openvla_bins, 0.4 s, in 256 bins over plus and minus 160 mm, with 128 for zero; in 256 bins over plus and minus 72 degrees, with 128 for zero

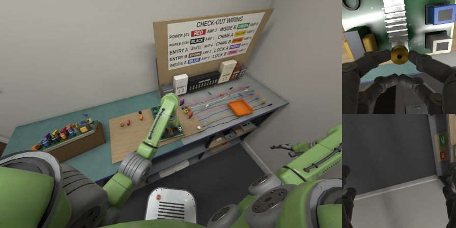R 565 232 558, 0 62 79, -12 -78 61, 126, tips 18 -74 147, 18 74 147, -18 74 147, -18 -74 147. L 0 115 710, 1 67 74, 99 -11 9, 19, tips 18 18 146, 18 -17 146, -18 -6 142, -18 6 142. Base. Camera 709, 0 -62 -79

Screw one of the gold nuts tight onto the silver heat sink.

128 128 128 128 128 128 255 128 128 128 128 128 128 128 128 128 128 128 128 129 127 128 128 122 120 46 128 138 131 128 115 132 128 122 130 128 134 130 128 128 128
